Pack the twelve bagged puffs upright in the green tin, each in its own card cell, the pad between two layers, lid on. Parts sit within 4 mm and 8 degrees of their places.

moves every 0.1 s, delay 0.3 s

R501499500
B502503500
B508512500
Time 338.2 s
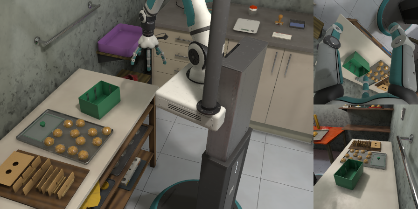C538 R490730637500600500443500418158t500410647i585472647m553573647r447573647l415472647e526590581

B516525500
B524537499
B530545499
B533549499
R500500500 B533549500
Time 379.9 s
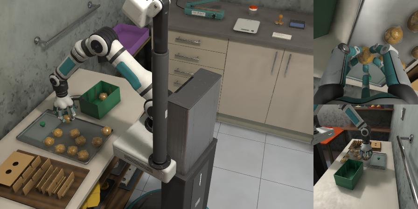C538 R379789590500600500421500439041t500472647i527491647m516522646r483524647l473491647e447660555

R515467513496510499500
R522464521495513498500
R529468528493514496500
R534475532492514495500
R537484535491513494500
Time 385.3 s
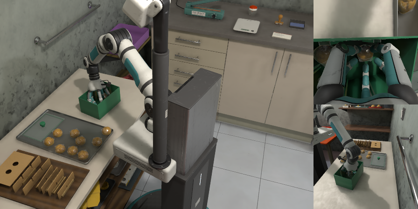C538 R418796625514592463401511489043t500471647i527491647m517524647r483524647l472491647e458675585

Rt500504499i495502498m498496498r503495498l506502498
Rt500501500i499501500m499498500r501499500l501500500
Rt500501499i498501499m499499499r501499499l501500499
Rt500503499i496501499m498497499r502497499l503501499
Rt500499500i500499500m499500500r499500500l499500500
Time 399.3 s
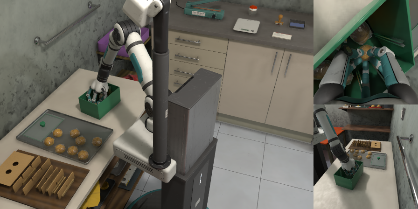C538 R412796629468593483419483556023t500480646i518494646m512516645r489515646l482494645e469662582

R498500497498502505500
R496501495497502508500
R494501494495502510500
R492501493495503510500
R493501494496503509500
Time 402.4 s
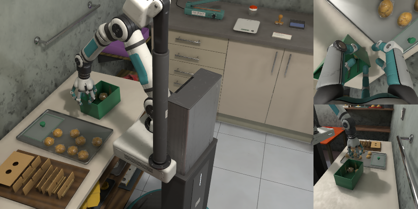C538 R402772601489599502419490558058t500463646i535489646m522530646r478530646l464488646e470643552

R489531462499500497500
R491531468499500498500
R494524478
R497516487
R500507495
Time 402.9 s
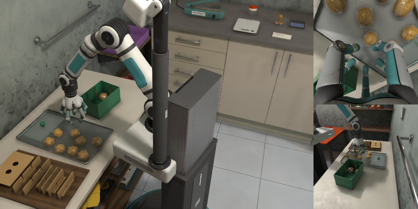C538 R393785575500600500418499558058t500463646i535489646m522530646r478530646l464488646e455649546

hold
hold
hold
hold
R501503501t500503500i497501500m498498500r502498500l503501500
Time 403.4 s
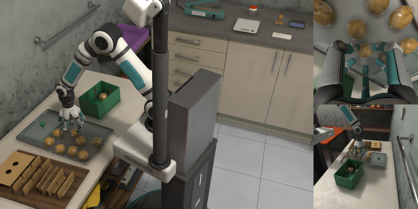C538 R391792570500600500418500557058t500463646i535489646m522530646r478530646l464488646e453651546

R501508501500499500500t500503499i497501499m498497499r502497499l503501499
R501513501t500503499i495501499m497496499r503496499l505502499
R501514500t500501500i499500500m499499500r501499500l501500500
R501513500t500501500i498501500m498498500r501498500l502501500
R501509500t500499501i501500501m500501501r499501501l499500501
R501505500t500501500i498501500m499499500r501499500l502501500
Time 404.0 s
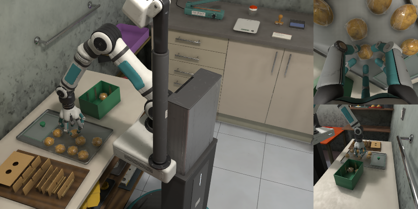C538 R391796570500600500418500557051t500466646i532490646m520527646r480527646l468490646e450654547

Rt500500501i501500501m501501501r500501501l500500501
hold
hold
Rt500502500i498500500m499498500r501498500l502500500
Rt500506500i495501500m497495500r503495500l505502500
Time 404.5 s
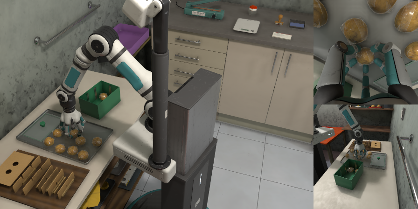C538 R391800570500600500418500557052t500466647i532490647m520527647r480528647l468490647e448655548

Ri495502500l506502500
Rt500506500i495502500m496496500r503495500l506502500
Rt500501499i494502499m499500499r500499499l501500499
Rt500503498i497501498m497497498r502497498l504501498
Rt500505498i496501498m496495497r504495497l506502497
Rm497495498r504495498
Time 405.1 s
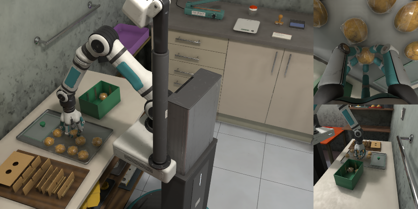C538 R391800570500600500418500557044t500471648i528491647m518524648r482524648l472491648e448655547

Rt500504499
hold
hold
R501493500
R502485501
R503476503500501500500
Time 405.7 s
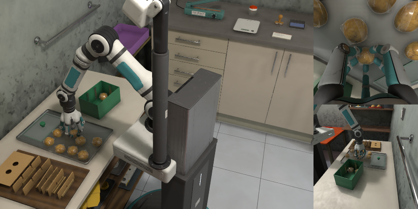C538 R391800570500600500418500557042t500471647i527491647m518524647r483524647l472491647e448655547

R503471504500502500500
R503475505500502500500
R504483506500503499500
R505484508500504499500
R506481512500505499500
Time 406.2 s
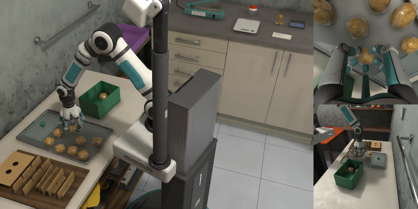C538 R391789571500600500419500558042t500471647i526491646m518524647r483523647l472491647e455650546

R511474520499507498500
R514468528499510497500
R517468535500512496500
R519473539500512495500
R521480543500512493500
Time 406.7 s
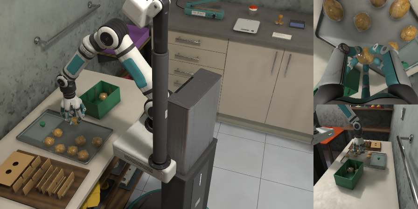C538 R395779579502600499425502566042t500471647i526491646m518523647r483523647l473491647e462645547

R522485545500512492500
R522490545500511492500
R522494546500510492500
R523498546501510491500
R522499546502511491500i498501499m496497498r502496498
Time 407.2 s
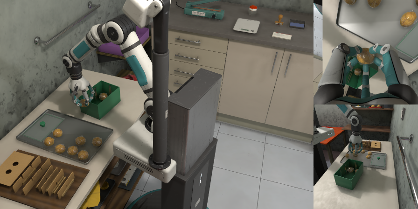C538 R406767601513599497442510581042t500471647i526491646m518523647r483523647l473491647e465646555

R521502543502510491500
R519504537501509492500
R513507525501507494500
R506508512501504496500
R502506503501502497500
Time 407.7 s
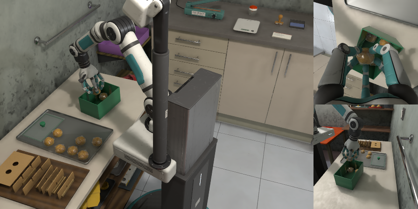C538 R418767624528596494461517591042t500471647i526492646m517524646r483523646l473491647e463655568

hold
R501499500501500500500
hold
hold
hold
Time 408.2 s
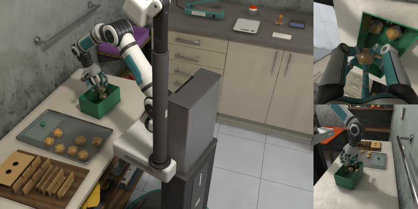C538 R421770629533594493468519593042t500471647i526492646m517524646r483523646l473491647e461658571

R501505499
R501512499
R501523499500500501500
R501531499
R502536499
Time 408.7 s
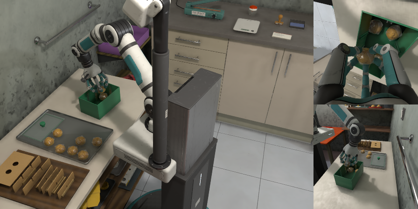C538 R421772629533594493468518593042t500471647i526492646m517524646r483523646l473491647e460659571

R501538500
R501536500
R501531500
R501521499
R501512499
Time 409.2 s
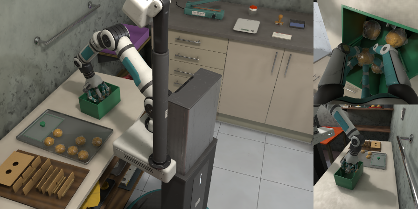C538 R421791629532594493468518593042t500471647i526492646m517524646r483523646l473491647e455668576

R500505500
hold
hold
hold
Rt500502499i499500499m498498499r501498499l502501499
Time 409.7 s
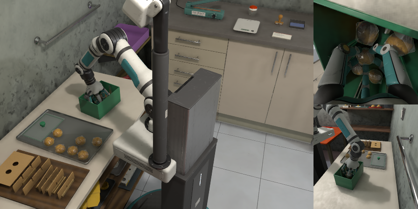C538 R421798629532594493467518593042t500471647i526492646m517524646r483523646l473491647e454671578

Rt500499500i500500501m500499500r500499500l501500500
Ri501500500m500501500r500501500l499500500
Rm500501500r499501500
Rt500499500i501500500m501501500r499501500l499500500
Ri502499500m501501500r499501500l499499500
Rt500497500i503499500m502502500r499502500l498499500
Ri503499500m501502500
Rm500501500
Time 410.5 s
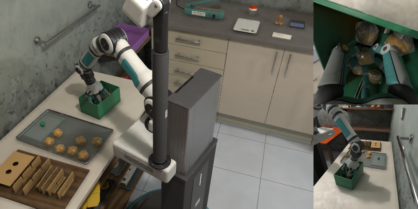C538 R421798629532594493467518593046t500469647i527491646m519525647r482525647l471491647e454671578

Ri502499500
R501498499
R501495499500500499500
R501495500
R501497500
hold
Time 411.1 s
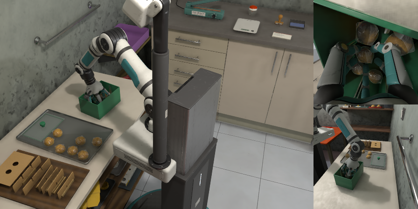C538 R421798629532594493468518593050t500467647i531490646m519527647r481526647l469490647e454671578

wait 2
Rt500505500i497501501m498497500r502497500l504501500
Rt500506500i496501501m497496500r503496500l506502500
Rt500506500i495502500m497496500r503496500
Rt500506500i494502500m497496500r503496500l506502500
Ri494502500m497496500r503496500
Rt500504498i495502498m497496498r503496498l505502498
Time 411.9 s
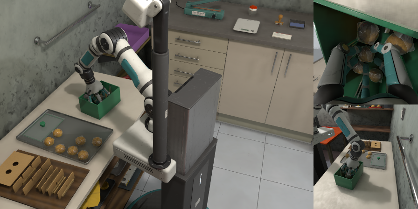C538 R421797629533594493468518593044t500471647i529490647m518525647r482524647l472491647e454671578

Rt500501500i498501500m498498500r501498500l501500500
Ri499500500
R501499500t500499500l499500500
R503499501500502498500
R505499502500504497500
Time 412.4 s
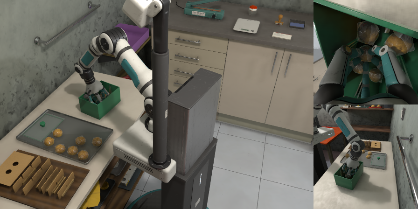C538 R421797629533594493468518593031t500477647i522493647m514519646r486519646l478493647e454671578

R505499502499504497500
R504499501499503497500
hold
hold
hold
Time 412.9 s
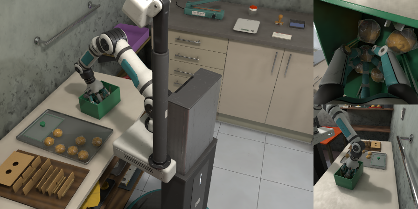C538 R422797630536593491473520594031t500477646i522493647m514519647r486519647l478493646e453673579

R501494500501500502500t500503501i496501500m498497500r502497500l503501501
R500488500502500504500t500504501i495502500m497495500r503496500l504501501
R498481500501500506500t500505500r503496500l505501500
R497479499499500507500t500504499i495502498m497495498r504495498l505502498
R496485497495501509500t500502500i499500500m499499500r501498500l502501500
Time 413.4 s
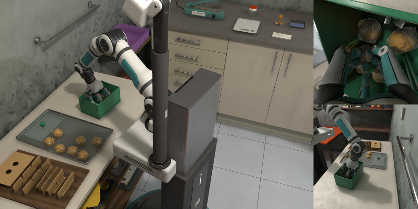C538 R423796630536593491474520594030t500477647i521493647m513519647r486519647l478493647e454672579

R496494493490502509500
R496498492487502509500
R496500492487502509500
R496505490488502509500
R496510489490502507500
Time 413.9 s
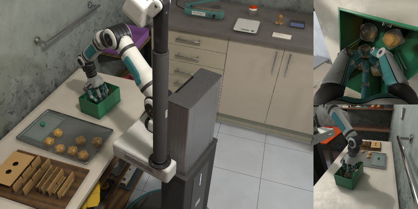C538 R420788628522596482472523593020t500482647i517494647m510514647r489514647l483495647e459666578

R497511489493501504500
R498510492496500502500
R500506495
hold
hold
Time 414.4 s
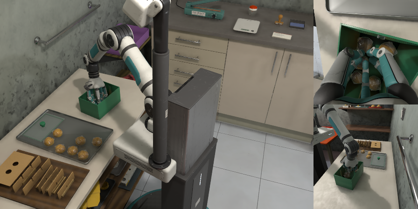C538 R417792622510593465471536589020t500482647i517494647m510515647r489514647l483495647e460670582

hold
R500502498499501501500
R499504496
R500505497
R500504499500500501500
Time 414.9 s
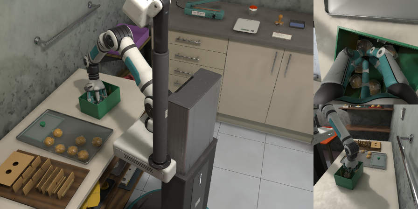C538 R417794621509593464471537588020t500482647i517494647m510515647r489514647l483495647e460670582

hold
hold
R500500499
R499500499
R499500499t500500499
R499499499
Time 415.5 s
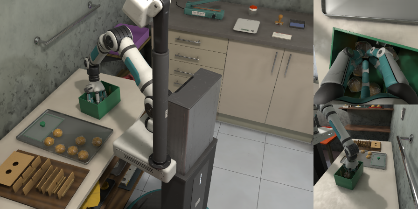C538 R416796620508593463471537588020t500482647i517494647m510515647r489514647l483495647e459671583

R499498499
R500496500
R501495500
R501495500
hold
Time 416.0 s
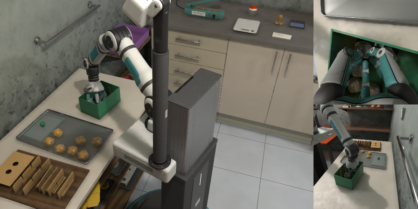C538 R415796620507593463471537588020t500482646i517494647m510515647r489514647l483495647e459671583

hold
hold
R502493503501500499500t500496501i503499500m502503500r498503500l497499500
R504486507502500498500t500493501i507498500m504506500r496506500l493498500
R506476514504499498500t500490501i510497500m506508500r494508500l490497500
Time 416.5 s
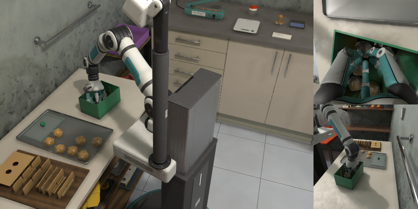C538 R415795620507593463471537588020t500482646i517494647m510515647r489514647l483495647e459670582

R508469520506499497500t500489500i511497500m507509500r494509500l489496500
R509464523507499496500t500489500i511496500m507509500r493510500l489496500
R509465521507499496500t500491500i509497500m506508500r494508500l490497500
R507472515506500497500i506498500
R504481507504501498500r498503500l497499500
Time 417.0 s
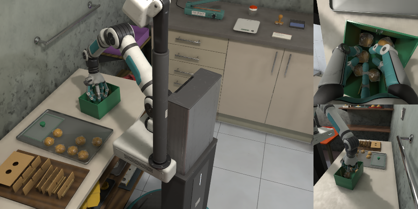C538 R419782629513595471472531591046t500468647i529491647m518525647r482524647l471491647e462665580

R503488496503502499500
R502490484503504501500
R503493469505507502500
R503495456506509502500
R503498449506509502500
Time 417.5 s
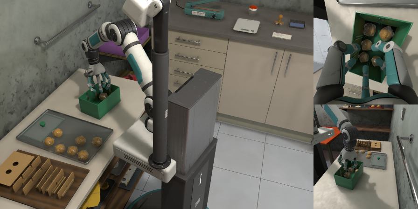C538 R421772632515596478474525593058t500463647i535489647m522530647r478530647l465489647e465660577

R504499447506509502500
R504499447506510503500
R504499447506510503500
R504502447506510503500
R504506447505511503500
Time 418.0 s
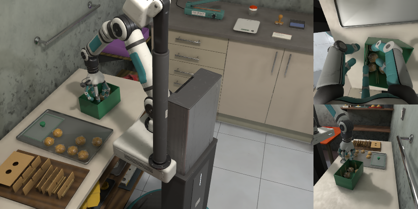C538 R421771604507599489491512599058t500463647i535489647m522530647r478530647l465489647e473643557

R504511449504511502500
R504515450503511502500
R504520452503511502500
R504524455502511502500
R503527460501510502500
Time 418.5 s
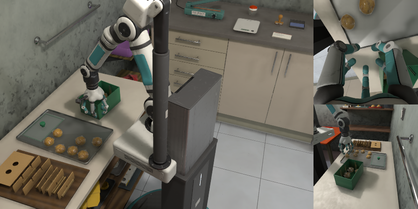C538 R422776577502600498511502599058t500463647i535489647m522530647r478530647l465489647e478637542

R503527466500509501500
R502521476500506501500
R502513486499504500500
R502506494499502500500
hold
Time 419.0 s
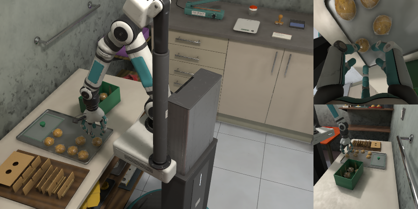C538 R423789557500600501528499596058t500463647i535489647m522530647r478530647l465489647e471639538

hold
hold
hold
R501503500t500504500i496501500m498497500r502497500l504501500
R501507500t500504499i496501499m497496499r503496499l505501499
R500512500t500505498i495502498m496495498r504495498l506502498
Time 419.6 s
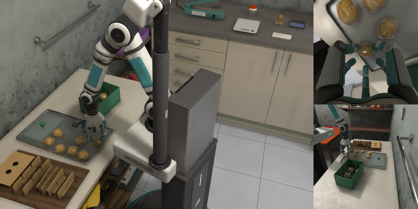C538 R423791555500600500529500596058t500463647i535489647m522530647r478530647l465489647e469639538

R500515501t500502500i499501500m499499500r501499500l501500500
R501514501
R501509500
R501504500
hold
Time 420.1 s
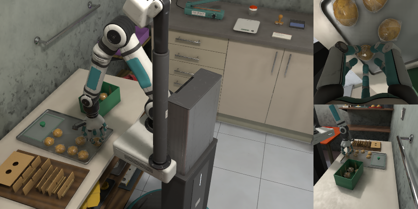C538 R423797555500600500529500596049t500468646i531490646m519526646r481526646l470490646e463643540

hold
hold
Rt500504500i497501500m498497500r502497500l504501500
Rt500506500i495501500m497496500r503496500l505502500
Rt500506500i495501500m497496500r503496500l505502500
Rt500506500i495501500m497496500r503496500l505502500
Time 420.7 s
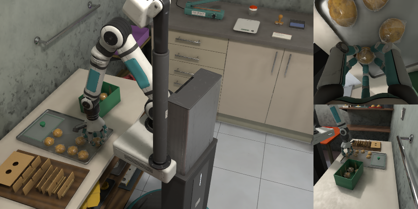C538 R423799555500600500529500596048t500469647i531490647m519526647r481526647l470490647e462643541

Rt500501500i495502500m500499500r500499500l501500500
Rt500500499i495502500
Rt500504498i498501499m497496498r502497498l504502498
Rt500506498i497501498m496495498r504495498l507503498
Ri497501498
Rt500504499i496501498l506502498
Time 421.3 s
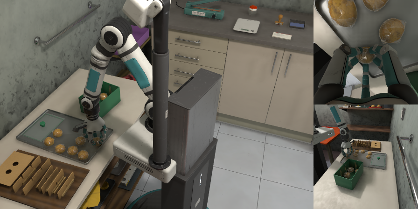C538 R423799555500600500529500596040t500474647i525492647m517523647r483523647l473491647e462643541

hold
Ri496502498
hold
R501496500
R501490500
R501481502
R502472505500501500500
R501472507500502500500
R501480507500502500500
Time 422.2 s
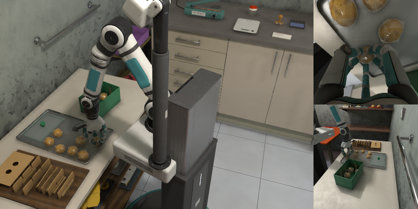C538 R423796555500600500529500596038t500476647i525492646m516523647r484523647l474492647e466641539

R500485509500503500500
R499484513500504500500i497501499m497495498l505501498
R499479521501505501500
R498473530501507502500
R497470538502509502500
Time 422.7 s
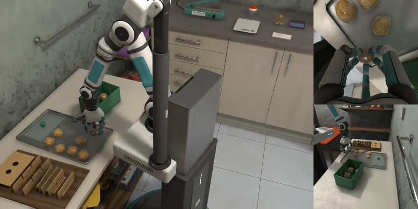C538 R423785559500600500533500594037t500476647i525492646m516522647r484523647l474492647e475637537

R497472543503511503500
R496477546504511504500
R496482548504510505500
R496487549504510505500
R496492550505510506500
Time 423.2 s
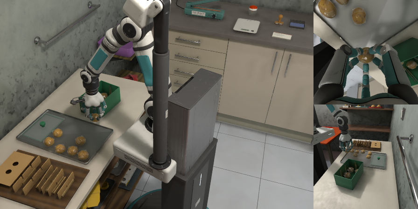C538 R421771578496600504548499588037t500476647i525492647m516522647r484523647l474491647e483634539

R496496551506509507500
R496498551505509507500
R496499551505509507500
R496499551505510508500
R496500549505509508500
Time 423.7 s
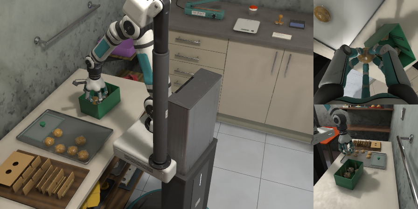C538 R418766605486598513563498578037t500476647i525492647m516522647r484522647l474491647e482637547

R497502546505509508500
R498505535504507507500
R499508520503505505500
R500507508502503503500
R501504502
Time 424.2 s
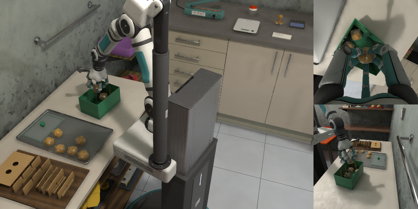C538 R416766629477595523574502567037t500476647i525492647m516522647r484522647l474491647e479640556

hold
hold
hold
hold
R501504500
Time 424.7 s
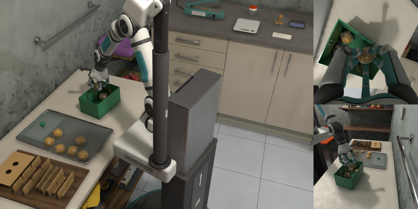C538 R415769635474593527577504563037t500476647i525492647m516522647r484522647l474491647e478642559

R500511500
R500522500
R500531499i497502499m497496498r501496498l506501498
R501536499
R501537500501500501500
R501535500
